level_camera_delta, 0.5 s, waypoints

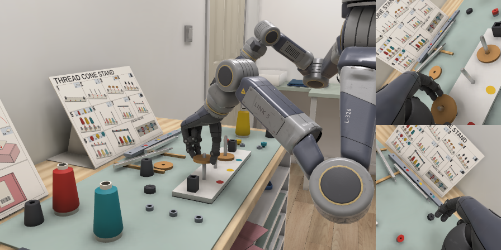R 140 203 1186, 0 100 0, -97 0 25, 63, tips 15 8 124, 24 86 125, 7 86 125, -10 40 66, -22 39 60. L 40 289 824, -1 100 -1, 63 -1 -78, 47, tips 15 -14 124, 24 -75 125, 7 -76 125, -10 -42 57, -22 -42 52. Base. Camera 372, 0 25 97, 100 0 0

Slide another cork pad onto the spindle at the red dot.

R500500500500500500501t500500500i500500500m500500500r500500499l501500499 L500547500500500500485t500498500i500501500m500501500r500500500l501500500 B500500500
